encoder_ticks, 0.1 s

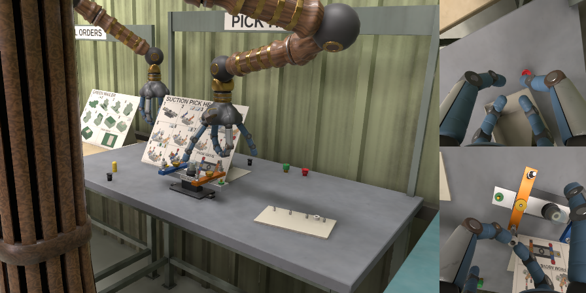R joints 49 78 -118 126 63 -76 24, 474 -156 132, 0 -1 -100, 49 87 -1, 12, tips 0 -16 163, 122 0 174, 0 16 163, -121 0 174. L joints 51 94 -125 91 93 -55 -121, 686 397 138, 0 0 -100, 93 36 0, 42, tips 0 31 179, 31 0 178, 0 -30 179, -30 0 179. Torso joints 533. Base. Camera -523 -940 507, 76 60 -26, 63 -78 3
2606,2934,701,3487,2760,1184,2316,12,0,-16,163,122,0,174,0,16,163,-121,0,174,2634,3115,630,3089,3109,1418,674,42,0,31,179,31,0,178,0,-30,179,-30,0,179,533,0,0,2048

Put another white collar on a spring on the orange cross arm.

2602,2925,697,3478,2749,1190,2316,0,0,-13,161,122,0,174,0,11,160,-121,0,174,2634,3115,630,3089,3109,1418,674,42,0,32,179,31,-1,179,-1,-31,179,-30,0,179,533,0,0,2048
